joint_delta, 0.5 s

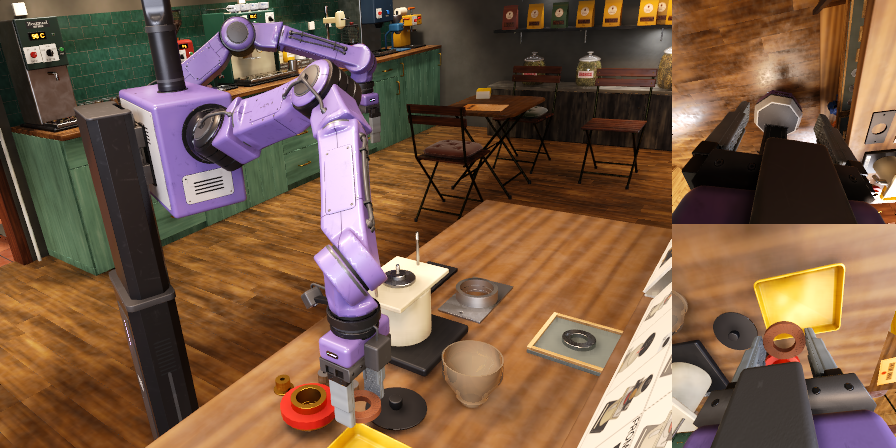R joints 138 57 -88 78 69 -68 -33, 27 -762 114, 0 1 -100, -94 -34 0, 57. L joints 130 -7 29 64 5 -82 55, 586 35 254, 0 0 -100, 0 -100 0, 94. Torso joints 774. Base. Camera -288 -1295 633, 46 81 -38, 85 -52 -8

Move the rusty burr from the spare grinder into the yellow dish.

R505591488391500485514490 B500500500
